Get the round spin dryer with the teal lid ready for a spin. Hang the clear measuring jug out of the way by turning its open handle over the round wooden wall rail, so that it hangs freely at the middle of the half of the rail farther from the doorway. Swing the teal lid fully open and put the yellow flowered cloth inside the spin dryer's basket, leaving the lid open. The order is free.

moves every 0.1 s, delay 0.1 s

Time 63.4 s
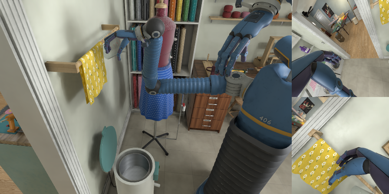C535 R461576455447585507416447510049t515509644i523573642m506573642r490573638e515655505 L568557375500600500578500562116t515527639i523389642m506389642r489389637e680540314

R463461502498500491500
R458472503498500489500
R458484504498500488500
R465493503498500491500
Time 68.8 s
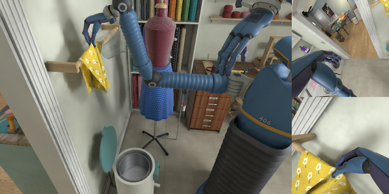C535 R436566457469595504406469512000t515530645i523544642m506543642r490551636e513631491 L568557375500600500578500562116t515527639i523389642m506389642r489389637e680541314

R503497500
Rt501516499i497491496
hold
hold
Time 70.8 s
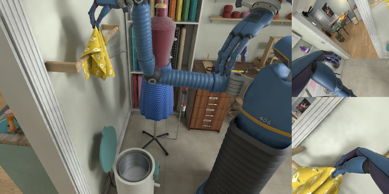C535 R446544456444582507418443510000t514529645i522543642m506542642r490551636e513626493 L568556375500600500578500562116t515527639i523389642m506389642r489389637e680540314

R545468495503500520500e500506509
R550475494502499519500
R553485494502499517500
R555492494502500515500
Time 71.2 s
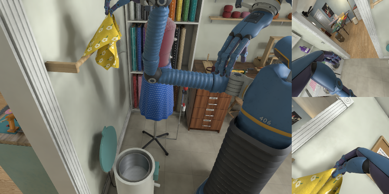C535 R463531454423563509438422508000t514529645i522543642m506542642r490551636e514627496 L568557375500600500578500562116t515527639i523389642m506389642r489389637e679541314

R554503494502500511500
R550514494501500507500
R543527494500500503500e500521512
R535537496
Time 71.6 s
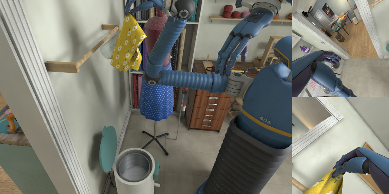C535 R484534452414550510451413506000t514529645i522543642m506542642r490551636e513632500 L568557375500600500578500562116t515527639i523389642m506389642r489389637e679540314

R526546498
R519551499
R513553500e506538524
R509554500
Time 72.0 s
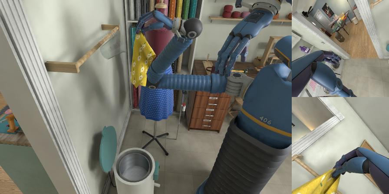C535 R494554451414549510451413506000t514529645i522543642m506542642r490551636e514644506 L568557375500600500578500562116t515527639i523389642m506389642r489389637e679540314

R506554501
R504554501500500498500
R501554502501500496500e514538530
R499553502501499493500e515534530
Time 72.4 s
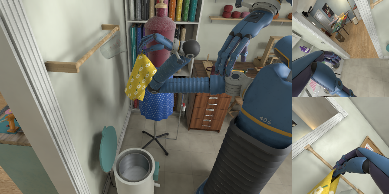C535 R495578452414551510450414506000t514529645i522543642m506542642r490551636e518661517 L568557375500600500578500562116t515527639i523389642m506389642r489389637e679540314

R497552504501497490500
R496552504501496488500
R495552504501497487500
R493552503501497487500e519530521
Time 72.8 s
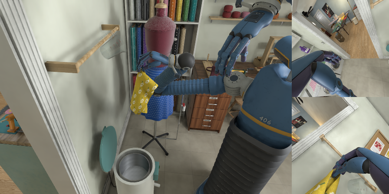C535 R493602453422562507438422502000t514529645i522543642m506542642r490551636e525675529 L568557375500600500578500562116t515527639i523389642m506389642r489389637e679540314

R493552503501496486500
R493552504502496486500
R492551504502496487500t502520498
R491551504501496487500
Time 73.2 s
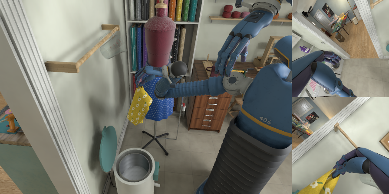C535 R490626455435576505424436497000t514530645i522543642m506542642r490551636e533688537 L568557375500600500578500562116t515527639i523389642m506389642r489389637e679540314

R491552504501496486500e523529516
R491552504502496486500
R491552504502496487500m500494497
R491551504501496487500
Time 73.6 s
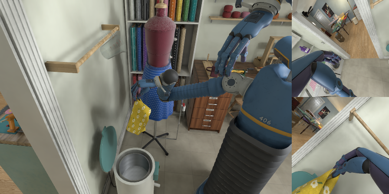C535 R487650457452587503413452490000t514530644i522543642m506542642r490551636e543700543 L568557375500600500578500562116t515527639i523389642m506389642r489389637e679541314

R491552504501496487500i497488494
R492552503501496487500
R492553503501496487500
R492553503501496487500t502521498e521518507
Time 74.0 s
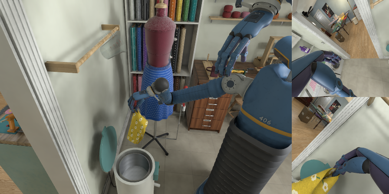C535 R483674458469595502406470484000t514530644i523543642m506542642r490551636e552711547 L568557375500600500578500562116t515527639i523389642m506389642r489389637e679541314

R492553503502496487500
R492552503502496487500
R493553502501496487500
R494553502501496487500
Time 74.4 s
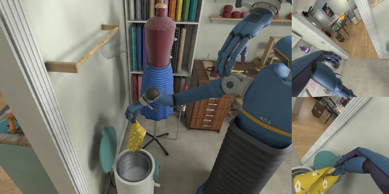C535 R480697459488599503403489478000t514530644i523543642m506543642r490551636e560718549 L568557375500600500578500562116t515527639i523389642m506389642r489389637e679541314

R495554501501496487500
R496553501501496488500
R497547501501497489500
R498540501501497490500
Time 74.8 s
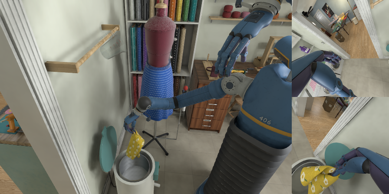C535 R479721460507600504404508472000t514530644i523543642m506543642r490551636e566723549 L568557375500600500578500562116t515527639i523389642m506389642r489389637e679541314

R499528500501498493500
R500516500500499496500
R501506500
hold
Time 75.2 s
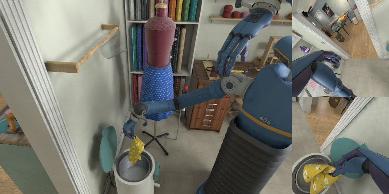C535 R478733460517598505406518470000t514530644i523543642m506543642r490551636e568726547 L568557375500600500578500562116t515527639i523389642m506389642r489389637e679541314

hold
hold
hold
hold
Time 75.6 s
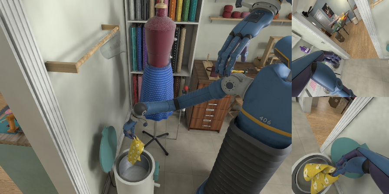C535 R478733460517598505406517470000t514530644i523543642m506543642r490551636e568726548 L568557375500600500578500562116t515527639i523389642m506389642r489389637e679541314

R500498500
hold
R500497500
hold
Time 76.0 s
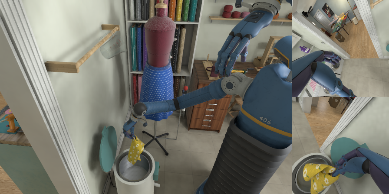C535 R478733460517598505406517470000t514530644i523543642m506543642r490551636e568726547 L568557375500600500578500562116t515527639i523389642m506389642r489389637e679541314

hold
hold
hold
hold
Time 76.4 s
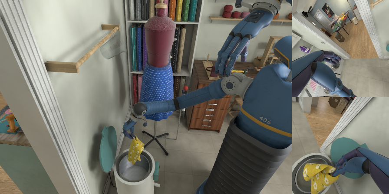C535 R478733460517598505406517470000t514530644i523543642m506543642r490551636e568726547 L568557375500600500578500562116t515527639i523389642m506389642r489389637e679541314

R501504500
R501512500
R502523500
R502534500
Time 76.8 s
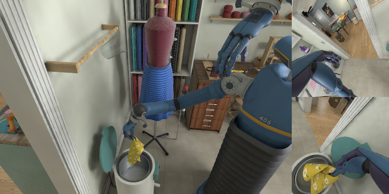C535 R478736460516599505406517470000t514530644i523543642m506543642r490551636e569727548 L568557375500600500578500562116t515527639i523389642m506389642r489389637e679541314

R502545499
R501551499
R501553500
R501553500
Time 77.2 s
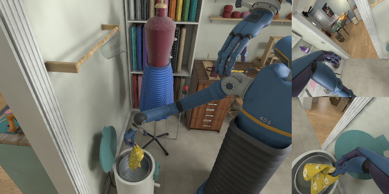C535 R478757460517598505406518470000t514530644i523543642m506543642r490551636e575732547 L568557375500600500578500562116t515527639i523389642m506389642r489389637e679541314

R502554500
R502554500
R501554500
R501554500
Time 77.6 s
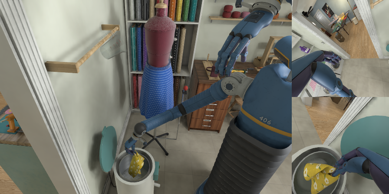C535 R478781460517598505406518470000t514530644i523543642m506543642r490551636e583738546 L568557375500600500578500562116t515527639i523389642m506389642r489389637e679541314

R501554500
R501553500
R502553500
R501551500
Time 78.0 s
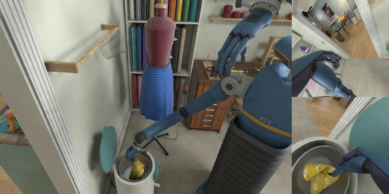C535 R478804460517598505406518470000t514530644i523543642m506543642r490551636e588743541 L568557375500600500578500562116t515527639i523389642m506389642r489389637e679541314

R501548500
R501543500
R501539500
R500534500
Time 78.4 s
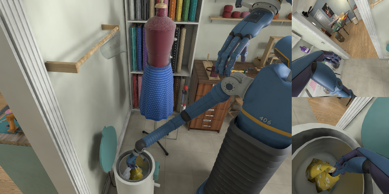C535 R478825460517598505406518470000t514530644i523543642m506543642r490551636e591748535 L568557375500600500578500562116t515527639i523389642m506389642r489389637e679541314

R501530499
R501526500t502520498
R501520501t501509500i500499498m500504500r500507501
R501513500t501489501i501520501m500519501r500517502
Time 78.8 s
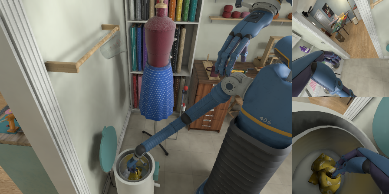C535 R478839460517598505406518470000t514530644i523543643m506543642r490551636e591750530 L568557375500600500578500562116t515527639i523389642m506389642r489389637e679541314

R501505499t501475499i501528500m500533501r500522501
R501501500t500471498i500529500m499525500r500515500
Rt500483498i499518499m500517499r500513499
Rm500507499
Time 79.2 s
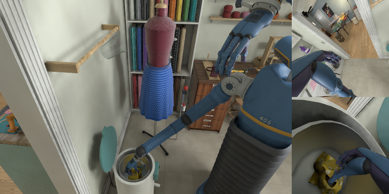C535 R478842460517598505406517470053t515506644i524574643m506574643r490574638e591751528 L568557375500600500578500562116t515527639i523389642m506389642r489389637e679541314

Rt500499500
Rr500501500
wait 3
R500497500
R500495500
R501491500
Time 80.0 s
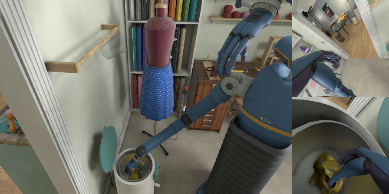C535 R478842460517598505406517470061t515503643i523579642m506579642r490580637e591751528 L568557375500600500578500562116t515527639i523389642m506389642r489389637e679541314

R501485500
R501478500
R501469500
R502461500
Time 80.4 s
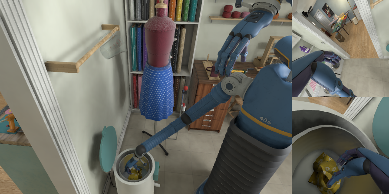C535 R478836460516599505406517470061t515503643i523579642m506579642r490580637e591750530 L568557375500600500578500562116t515527639i523389642m506389642r489389637e679541314

R502453500
R504448499
R507446499
R509446499
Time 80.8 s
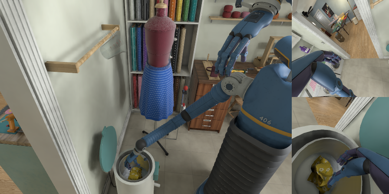C535 R479818460516599505406517470061t515503643i523579642m506579642r490580637e591747537 L568557375500600500578500562116t515527639i523389642m506389642r489389637e679541314

R512446498
R515447498
R520449498
R523453497
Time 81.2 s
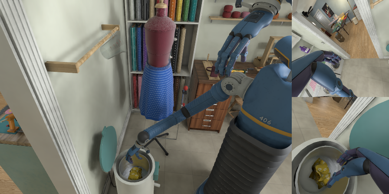C535 R484796460516599505406517470061t515503643i523579642m506579642r490580637e591744544 L568557375500600500578500562116t515527639i523389642m506389642r489389637e679541314

R523459497e499492513
R521468497e499493510
R516478498e500497505
R511487498
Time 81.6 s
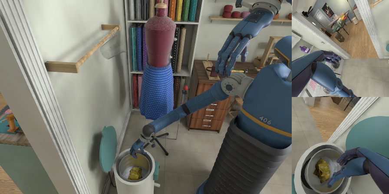C535 R493779459516599505406517470061t515503643i523579642m506579642r490580637e592741550 L568557375500600500578500562116t515527639i523389642m506389642r489389637e679541314

R505494499
R502496500
hold
hold
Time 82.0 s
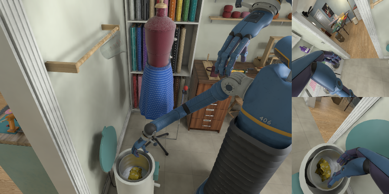C535 R495776458516599505406517470061t515503643i523579642m506579642r490580637e593741551 L568557375500600500578500562116t515527639i523389642m506389642r489389637e679541314

hold
hold
hold
hold
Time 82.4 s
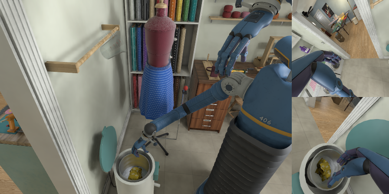C535 R495776458517599505406517470061t515503643i523579642m506579642r490580637e593741551 L568557375500600500578500562116t515527639i523389642m506389642r489389637e679541314

hold
hold
hold
hold
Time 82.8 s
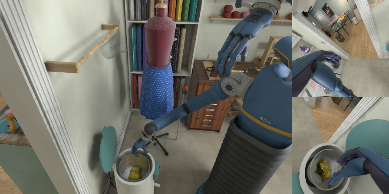C535 R495776458517598505406517470061t515503643i523579642m506579642r490580637e593741551 L568557375500600500578500562116t515527639i523389642m506389642r489389637e679541314

done
